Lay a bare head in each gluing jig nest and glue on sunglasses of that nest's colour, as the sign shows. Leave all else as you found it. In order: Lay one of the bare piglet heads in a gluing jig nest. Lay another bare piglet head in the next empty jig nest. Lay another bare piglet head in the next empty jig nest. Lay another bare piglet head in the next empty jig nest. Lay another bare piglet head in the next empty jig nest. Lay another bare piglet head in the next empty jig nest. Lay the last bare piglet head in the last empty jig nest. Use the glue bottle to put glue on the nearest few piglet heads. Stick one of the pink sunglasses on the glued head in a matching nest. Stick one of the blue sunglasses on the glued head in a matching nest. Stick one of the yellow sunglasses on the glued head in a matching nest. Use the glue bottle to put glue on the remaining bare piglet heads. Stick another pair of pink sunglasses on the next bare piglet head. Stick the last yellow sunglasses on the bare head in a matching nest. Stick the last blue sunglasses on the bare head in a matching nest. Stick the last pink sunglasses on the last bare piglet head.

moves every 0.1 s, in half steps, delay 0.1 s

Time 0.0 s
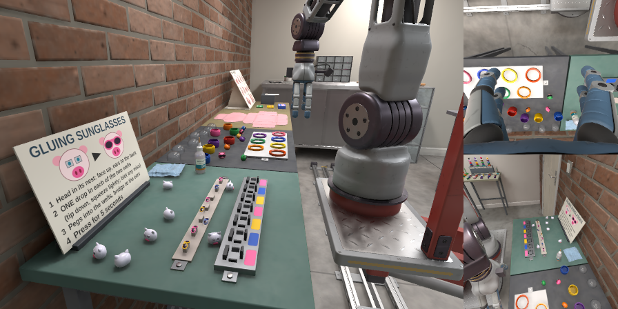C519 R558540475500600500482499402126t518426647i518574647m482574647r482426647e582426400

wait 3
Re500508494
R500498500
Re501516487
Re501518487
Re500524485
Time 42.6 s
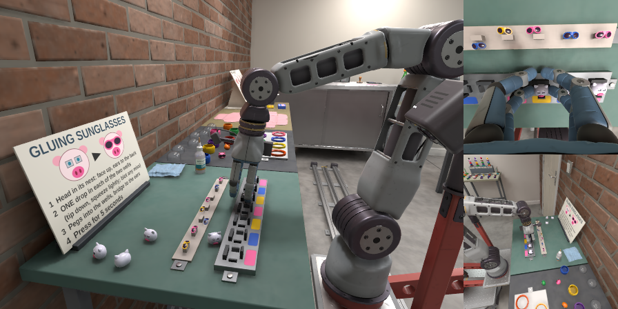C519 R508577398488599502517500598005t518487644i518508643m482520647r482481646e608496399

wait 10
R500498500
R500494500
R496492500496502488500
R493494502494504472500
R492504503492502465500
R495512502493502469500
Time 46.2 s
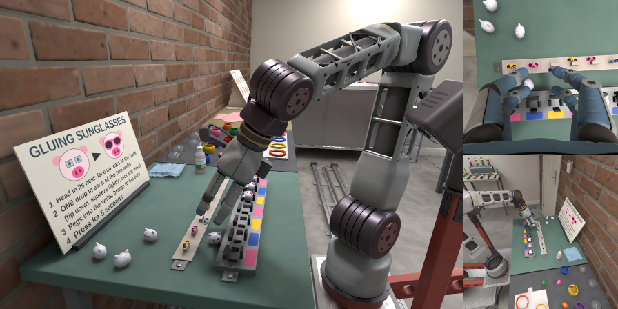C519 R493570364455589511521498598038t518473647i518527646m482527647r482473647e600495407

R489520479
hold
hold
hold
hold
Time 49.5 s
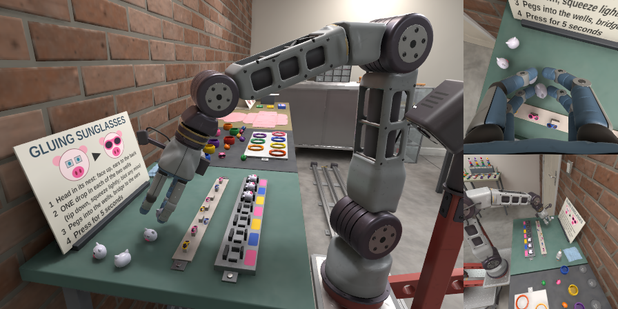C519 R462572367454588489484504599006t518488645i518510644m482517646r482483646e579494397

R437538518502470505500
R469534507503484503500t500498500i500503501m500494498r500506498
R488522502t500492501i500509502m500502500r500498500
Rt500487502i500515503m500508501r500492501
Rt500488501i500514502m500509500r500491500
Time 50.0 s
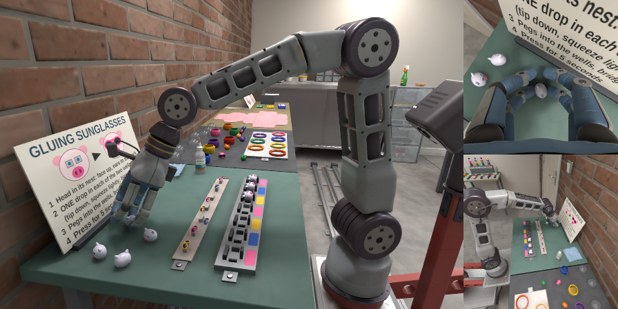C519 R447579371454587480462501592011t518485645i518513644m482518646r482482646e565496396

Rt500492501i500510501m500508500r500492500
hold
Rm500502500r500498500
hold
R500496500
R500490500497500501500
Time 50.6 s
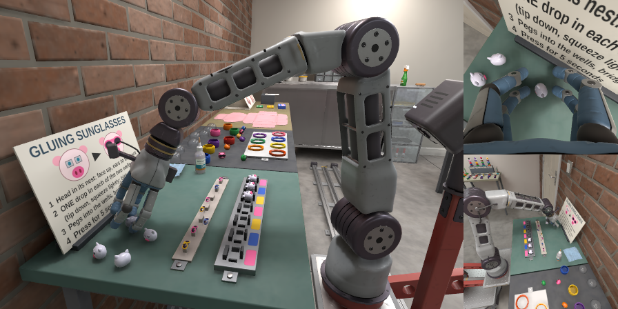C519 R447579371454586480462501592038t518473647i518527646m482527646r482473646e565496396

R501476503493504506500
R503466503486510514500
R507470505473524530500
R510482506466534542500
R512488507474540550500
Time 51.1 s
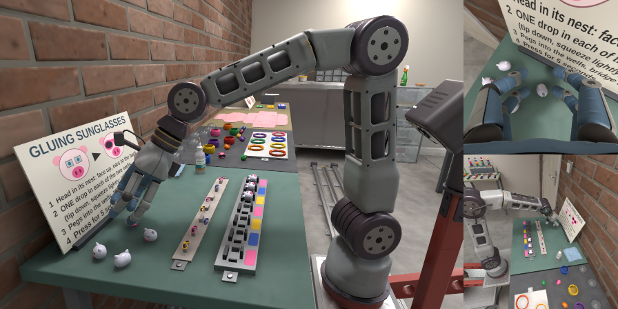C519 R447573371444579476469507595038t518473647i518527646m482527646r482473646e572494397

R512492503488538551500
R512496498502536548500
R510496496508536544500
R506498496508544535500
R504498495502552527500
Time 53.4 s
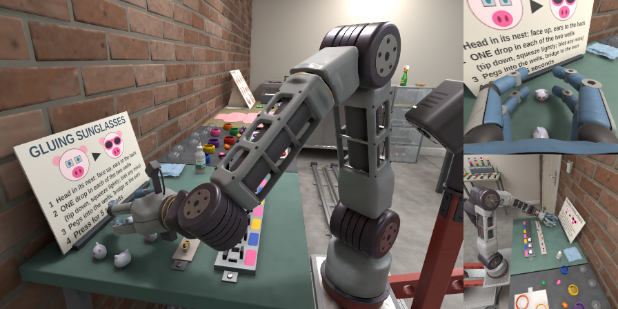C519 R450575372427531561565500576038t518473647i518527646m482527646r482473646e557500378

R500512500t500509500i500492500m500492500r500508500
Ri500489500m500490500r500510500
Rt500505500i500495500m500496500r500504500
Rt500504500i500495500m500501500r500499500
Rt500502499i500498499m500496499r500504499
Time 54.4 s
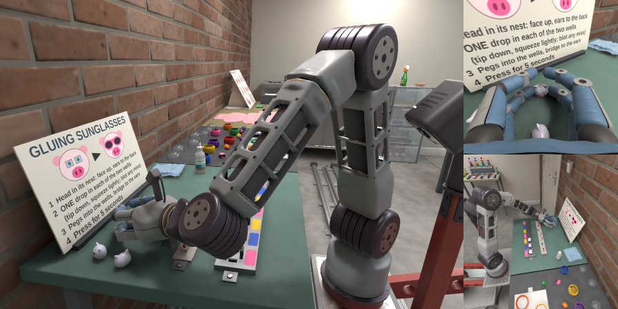C519 R450578372427531561565500576007t518488645i518511644m482519646r482481646e556500377

R511470504495490502500
R524464510487478506500
R539472515476460508500
R556484522465448508500
R567488526458444503500
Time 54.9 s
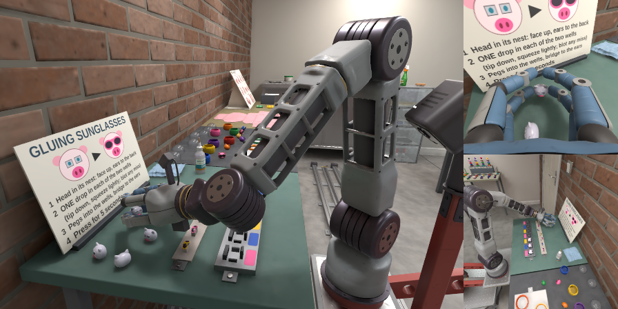C519 R453573373421532552556507582006t518488645i518510644m482519646r482481646e568496387

R571492526457448496500
R572492524458454488500
R572496524461462478500
R572498524465470469500
R565498519471474465500
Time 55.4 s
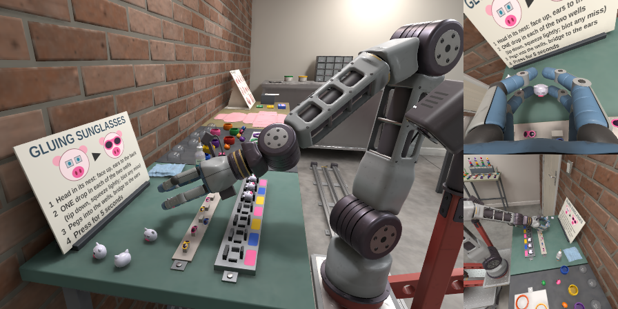C519 R471570379411545496517541590006t518488645i518510644m482519646r482481646e606496404

R561498515478476459500
R559500515487476452500
R559502515497476443500
R553502512505476438500
R548504510511478433500
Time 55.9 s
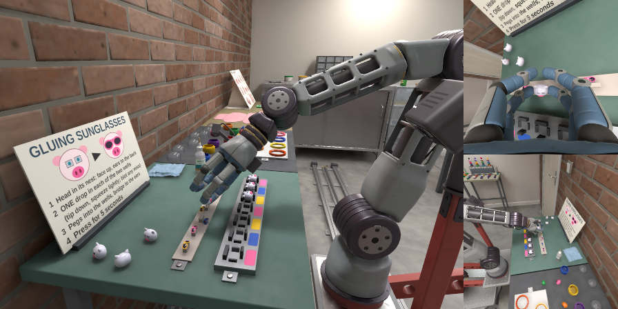C519 R488570382437572470516550585006t518488645i518510644m482519646r482481646e618498397

R543504506518480434500
R538506502524482434500
R534508501529482436500
R530512499532484440500
R525512497529486449500
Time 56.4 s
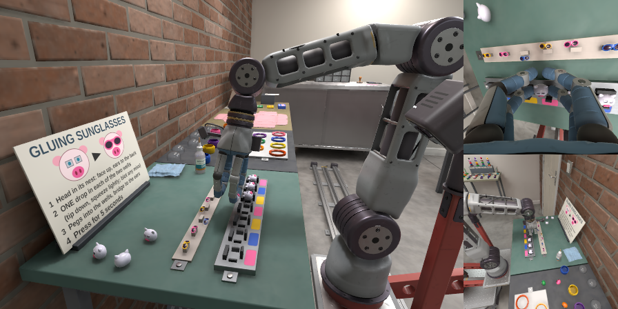C519 R501572385490597479522523595006t518488645i518510644m482519646r482481646e600494399

R515512495521490463500
R508510497513494477500
hold
hold
R498500499500500500500
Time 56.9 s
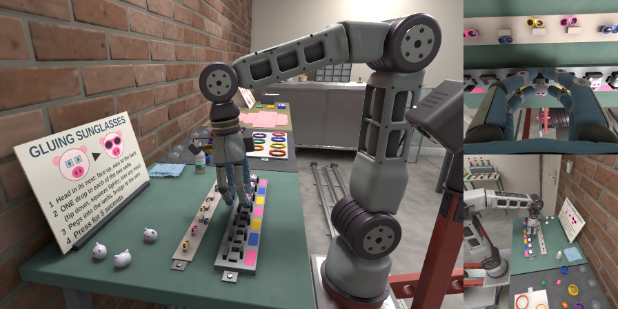C519 R506574385518598496518501598006t518488645i518510644m482519646r482481646e586493399

hold
hold
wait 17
R500506500
R502512501498500499500
R502518501496500500500
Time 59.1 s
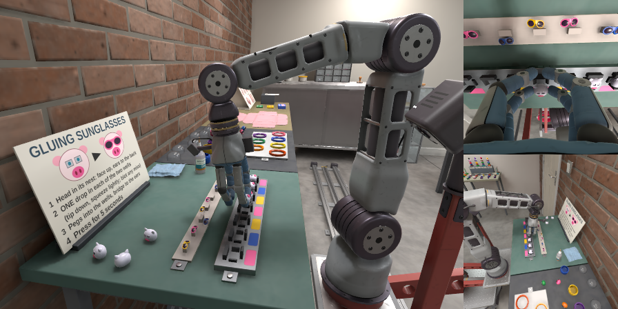C519 R505575385518598496518501598006t518488645i518510644m482519646r482481646e586493399

R500518500
R500514500t500498500i500503501m500494498r500506498
R500508500t500493501i500509502m500500499r500500499
Rt500489502i500512503m500503500r500497500
Ri500511502m500504500r500496500
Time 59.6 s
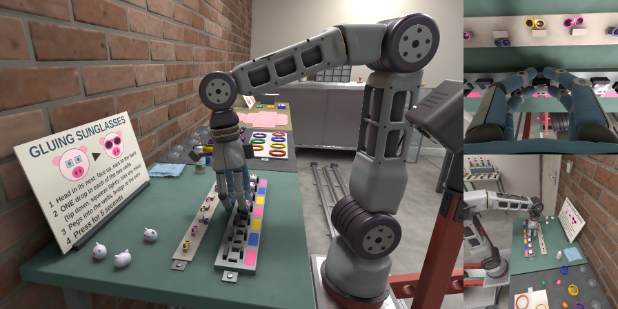C519 R506578385518598494518503598008t518487645i518511644m482520646r482480646e585493399

Rt500494501i500509502
R500502500t500496500i500508501
Rt500498500i500507501
R500500500t500501500i500507502
R500496500t500501500i500506502
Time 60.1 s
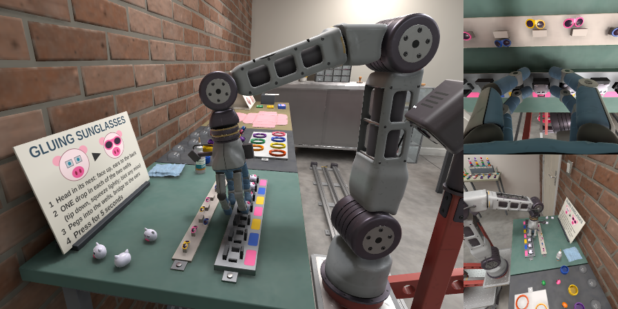C519 R505578385518598494518502598030t518475646i518522645m482524646r482476646e585493399

R491486496497490503500t500497500i500510502m500503500r500497500
R473472487497472507500i500509501
R443468471496444511500i500502500
R411478454497414514500i500497499
R385492442496396516500
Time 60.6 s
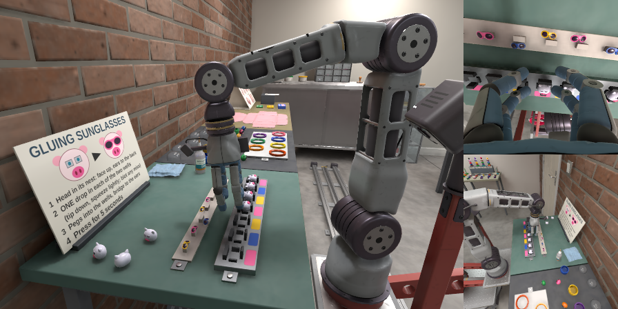C519 R502574383515599495505504600042t518473647i518532648m482526646r482474646e583494398

R376500438496390516500i500497499
R382506440497398514500
R394510447500412511500i500499500
R421510460501434509500
R453510477500462504500
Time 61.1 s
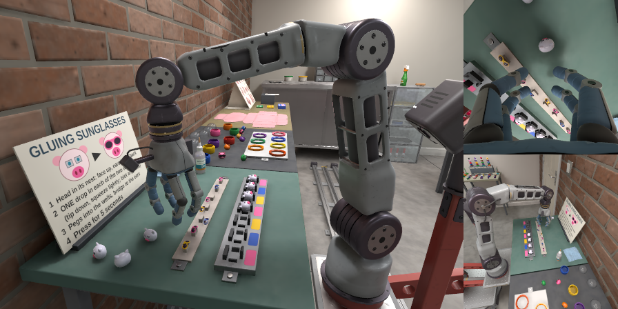C519 R471573368504600501422503563039t518473647i518528646m482527646r482473646e559497391

R480506492499484502500
hold
R500502500
hold
hold
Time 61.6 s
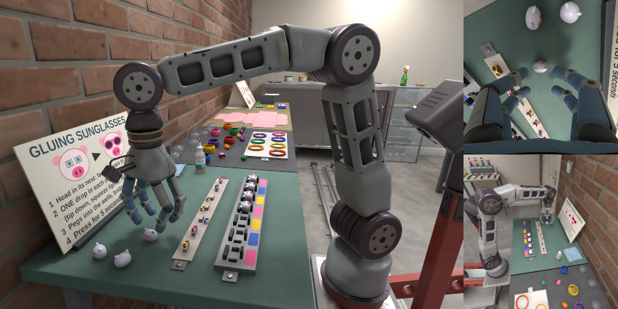C519 R465575364502600502412501547038t518473647i518527647m482527646r482473646e553499389

R500508500
R500518500
R500528500
R500528500t500502500i500498500m500499500r500501500
R502522501t500505500i500495500m500495500r500505500
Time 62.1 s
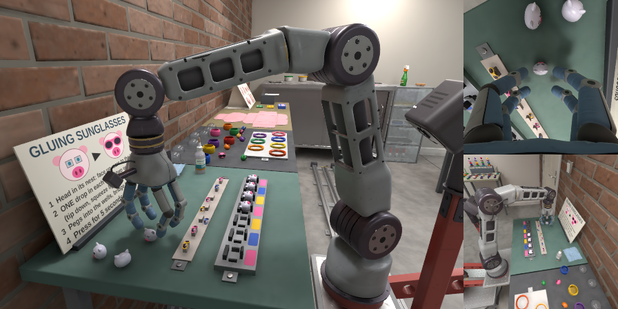C519 R465578364502600502412501548038t518473647i518527647m482527646r482473646e553499389

R500512500t500508500i500492500m500492500r500508500
Rt500510500i500490500m500489500r500511500
Rt500503499i500496499m500496499r500504499
Rt500505498i500491497m500492497r500507497
Ri500490496r500506497
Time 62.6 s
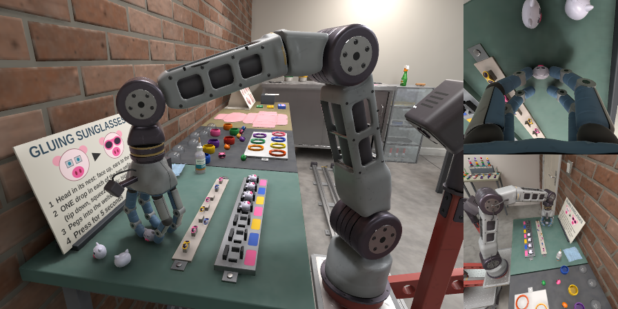C519 R465581364502600502412501548024t518481647i518521647m482518647r482482647e553499389

Rt500507498i500490497m500494498r500506498
R500498500
R500494500
R498486506501494503500
R497472514500484504500
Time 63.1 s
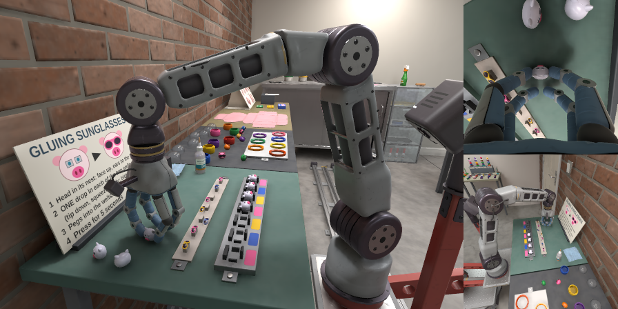C519 R465581364502600502412501548023t518481646i518520646m482511644r482489643e553499389

R490470530499464504500
R480480550499436504500
R473496563501416503500
R471506568502410501500
R475516557503422497500
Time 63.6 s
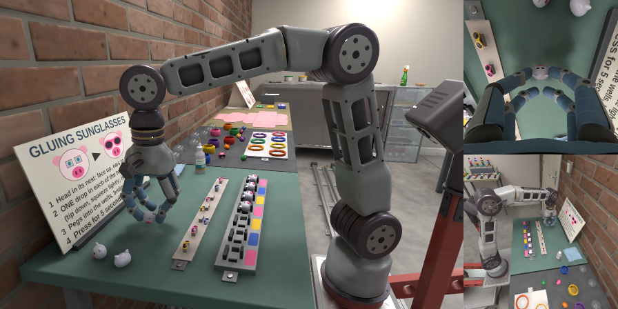C519 R461576374498600501400498509023t518481646i518519646m482511644r482489643e554499392

R482526540503444497500
R490526520501468496500t500503499i500495499
R495518507501486498500t500499500i500499500
Ri500501500m500501500r500499500
R500502500
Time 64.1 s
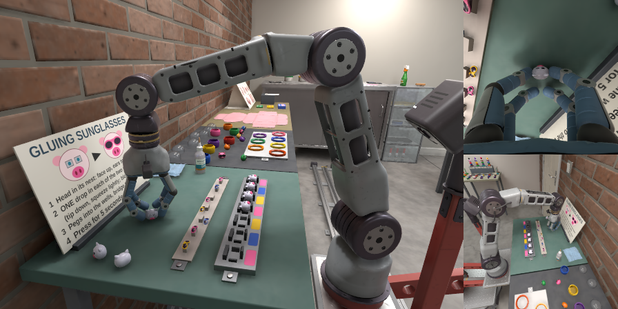C519 R457581382500600501406500467024t518480646i518520646m482511644r482489643e549500394

Rt500499500i500501500m500502500r500498500
Ri500501500m500502500r500498500
Rt500495500i500505500m500506501r500494501
Rt500494500i500506500m500511502r500489502
Rt500496500m500512502r500489502
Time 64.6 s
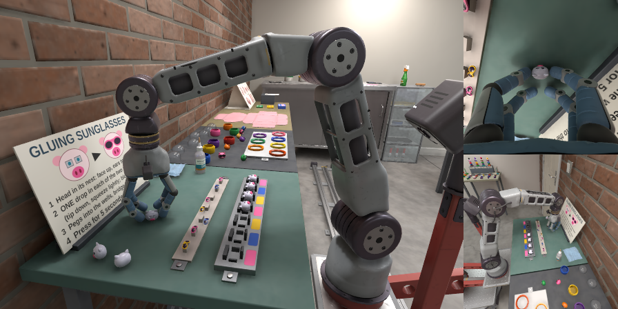C519 R457581382499600502406500466032t518476647i518524647m482515644r482485644e549500394

Ri500502500m500509502r500491502
Rm500506501r500494501
hold
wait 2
R500496500
R500490500
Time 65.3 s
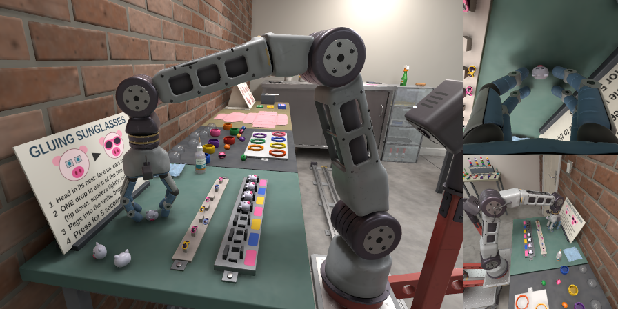C519 R457581382499600502406500467038t518473647i518527647m482527646r482474646e549500394

R501474498496504505500
R503458499490510513500
R502452501477524525500
R502462501464540537500
R502472501458550541500
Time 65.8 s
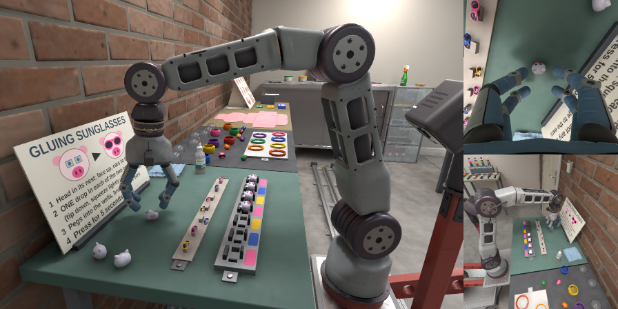C519 R457574382491599495404490474038t518473647i518527647m482527646r482473646e556498396

R504476500456554541500
R503480499455558538500
R503482499453560537500
R503486499453562537500
R503488497454564535500
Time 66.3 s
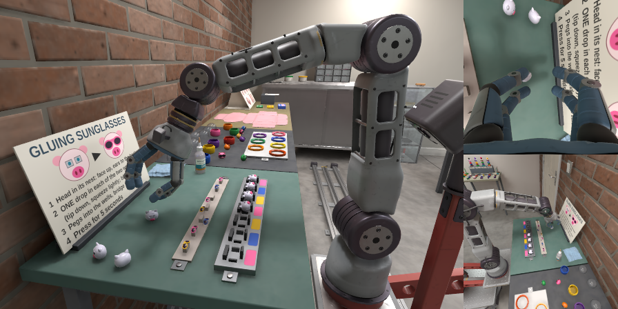C519 R456568381450583473414459531038t518473647i518527647m482527646r482473646e579494399

R503490497456564534500
R504492495463560535500
R506494491484548541500
R507496488501540541500
R505498487493546538500
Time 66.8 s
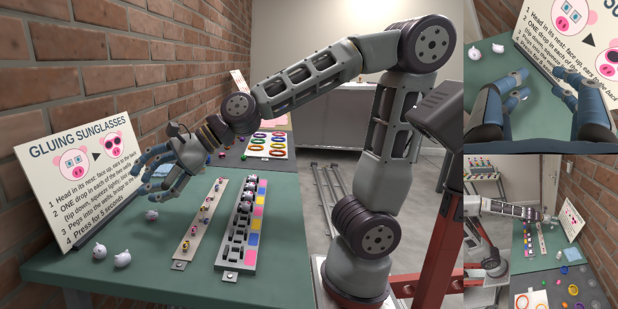C519 R456565381417554485458457580038t518473647i518527647m482527646r482473646e595494400

R504498491474558533500
R501498492462566530500
R502502494464570527500
R500504494469572524500
R500506494474572522500
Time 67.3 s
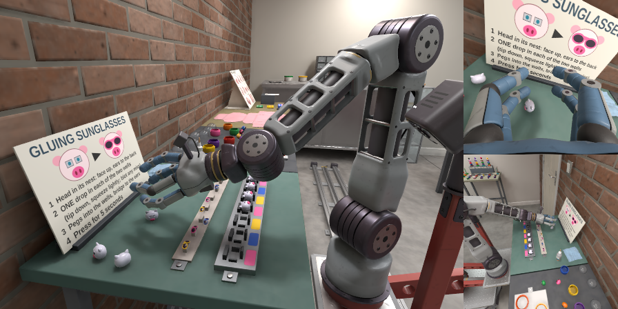C519 R457564380408531523514470594038t518473647i518527647m482527646r482473646e587493399

R499508491481572521500
R499510491486572520500
R497514492489572517500
R496516494492572516500
R497522492494568515500
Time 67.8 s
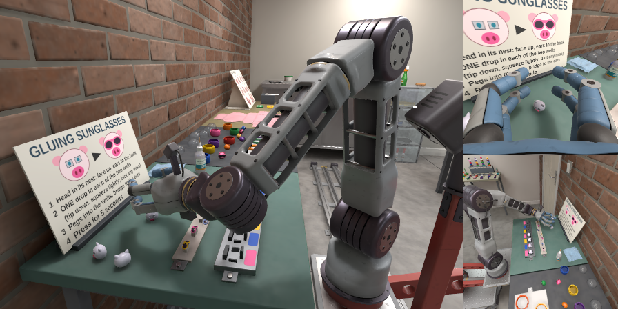C519 R458566379433524570571493570038t518473647i518527647m482527646r482473646e563497382

R497528492497562512500
R497524497500542506500
R497518501502520501500
R499506502
hold
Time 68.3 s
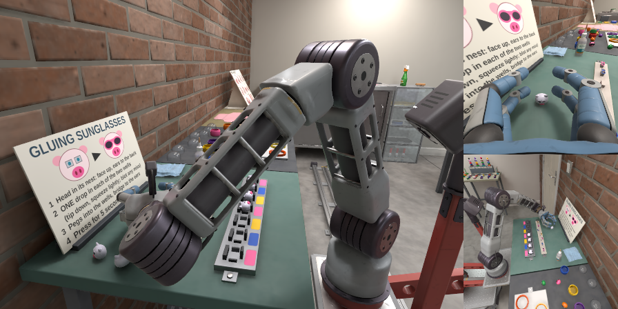C519 R459571378467522592594500534038t518473647i518527647m482527646r482473646e544507368

R500500500
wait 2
R500508500
R500518500
R500528500
R500530500t500502500i500498500m500499500r500501500
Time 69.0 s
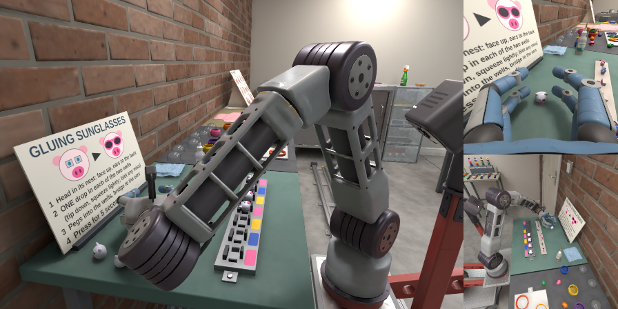C519 R459573378467522592594500534038t518473647i518527647m482527646r482473646e543508367

R500522500t500505500i500495500m500496500r500504500
R500512500t500508500i500491500m500492501r500507501
Rt500507500i500490500m500490500r500510500
Rt500505500i500495500m500495500r500504500
Rm500499500r500501500
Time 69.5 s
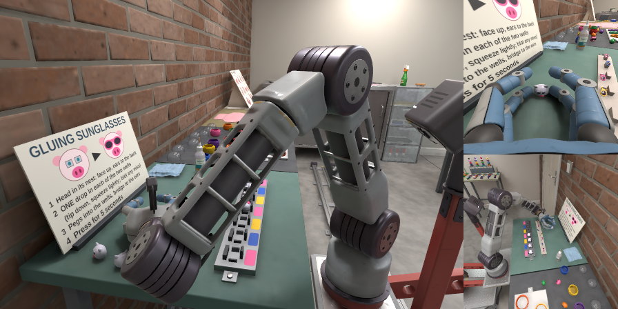C519 R459578378467522592594500534023t518481647i518519647m482521647r482479647e541509366

Rt500503499i500496498m500494498r500505498
Rt500505498i500492497m500490497r500510497
Rt500504498
Rt500504499i500494498m500489497r500511497
hold
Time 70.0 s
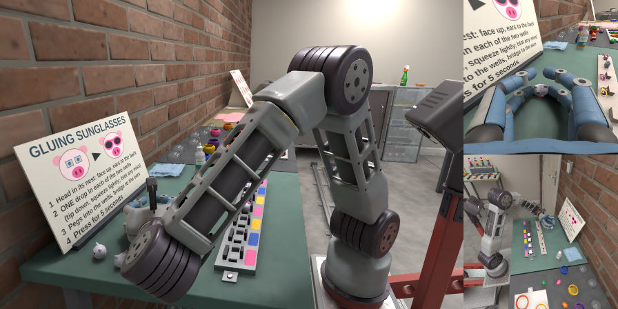C519 R459578378467522592594500534009t518487645i518511644m482519647r482480646e541509366

Rt500500501i500500501m500492497r500508497
R500496500t500500499i500499500m500490497r500510497
R500492500t500500499
R503478499499496502500
R506464500498490506500
R517462500493474508500
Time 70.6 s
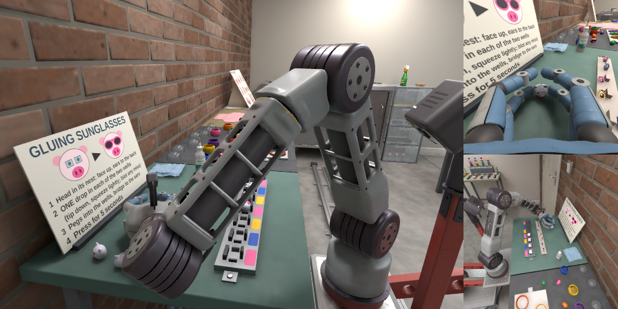C519 R459576378466522592594500535004t518488644i518508644m482519647r482480646e542508367

R525472501489456513500
R533480502483446515500
R535486505479442515500
R539488505473440515500
R540490507467440513500
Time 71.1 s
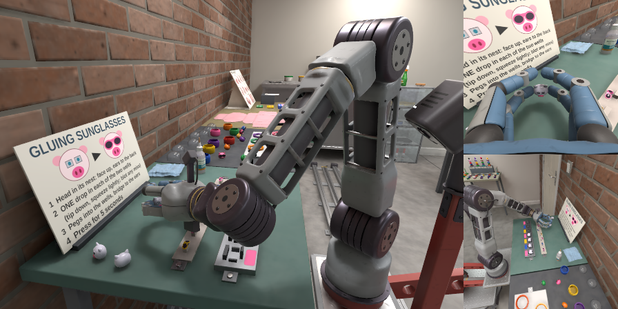C519 R465569378430526566571518568004t518488644i518508644m482519647r482480646e565497382

R542490508463442511500
R543492506460442508500
R545494505459446501500
R548494504462448493500
R546494503467454487500
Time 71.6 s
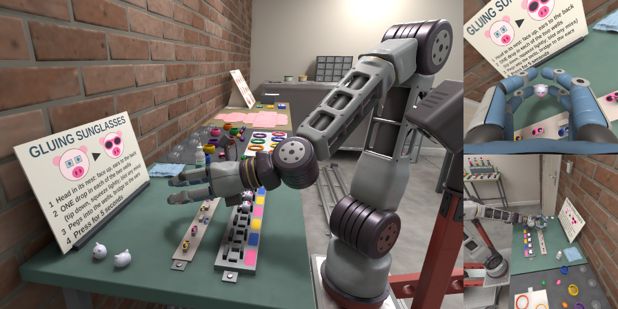C519 R475568379407535515531548582004t518488644i518508644m482519647r482480646e599495407

R545496501471460480500
R541498499474468473500
R539502500477474465500
R536500495483474461500
R537502493492472454500
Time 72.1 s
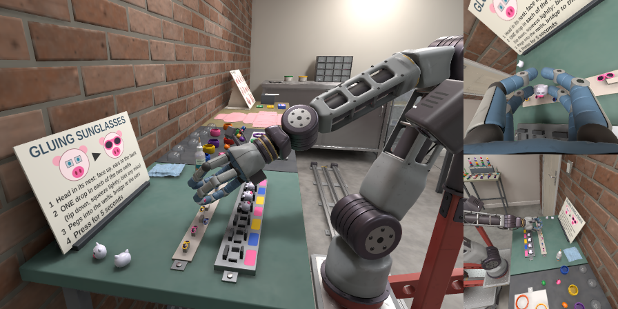C519 R486567378418553478519562576004t518488644i518508644m482519647r482480646e624501405

R536500491501468449500
R532504491508468441500
R528506489515470439500
R524506488521472437500
R522508487526474439500
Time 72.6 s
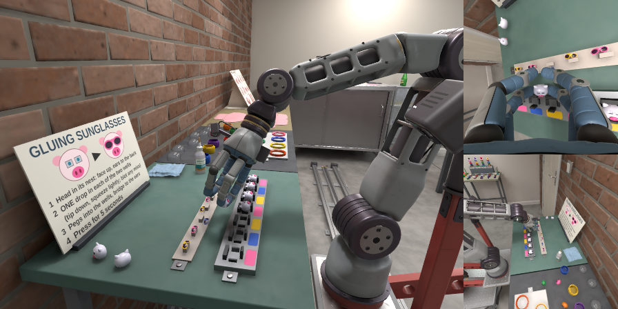C519 R495568375453581465524550583004t518488644i518508644m482519647r482480646e617498399

R519512486530476441500
R517514483533476444500
R516518482536478447500
R514518486532484457500
R508516490520490471500
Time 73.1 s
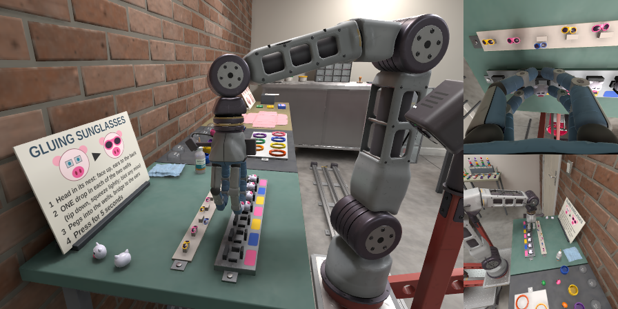C519 R502572373508599490520509598004t518488644i518508644m482519647r482480646e591494400

R504512495510494485500
hold
hold
hold
hold
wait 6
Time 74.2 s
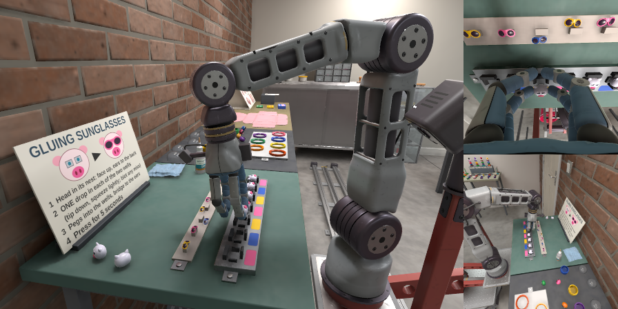C519 R503574372518598497517500598004t518488644i518508644m482519647r482480646e582494398

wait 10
R500508500
R500514500
R499518502501502498500
R499518502t500500501
R502514501t500497501i500504501m500493498r500507498
R502508501t500492502i500510502m500499499r500501499
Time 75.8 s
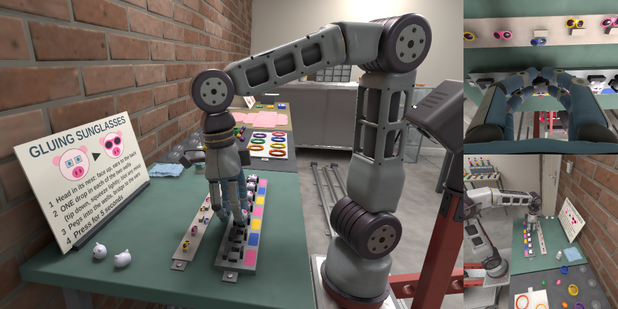C519 R503577373518598497518499598004t518488644i518508644m482519647r482480646e581494397

Rt500489502i500514503m500504500r500497500
Ri500512502m500504500r500497500
Rt500493501m500504500r500497500
Rt500496501i500505501m500502500
R500502500i500504501r500499500
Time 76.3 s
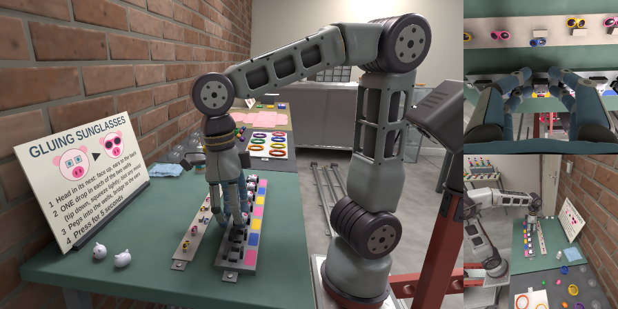C519 R503578373518598497518499598027t518477646i518521646m482523647r482477646e581494397

R500500500i500504501
R500494500t500501500
R493484495497490501500t500497500i500506500m500503500r500497500
R482474486493472502500i500506500
R462472470488446504500t500498500i500502500r500497500
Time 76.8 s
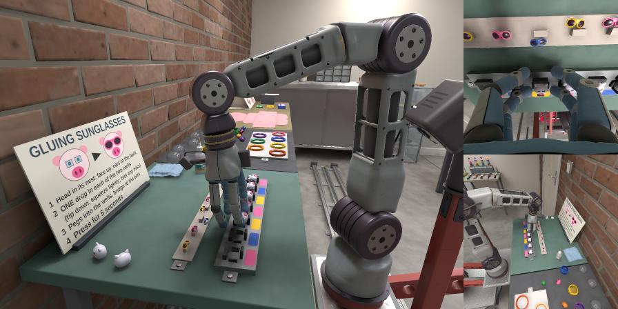C519 R503577372518598497516500599034t518475647i518525647m482524647r482476646e581494397

R442480456483416504500
R431490445481396505500
R430496444478388506500
R433496446477386508500
R434496448477386508500
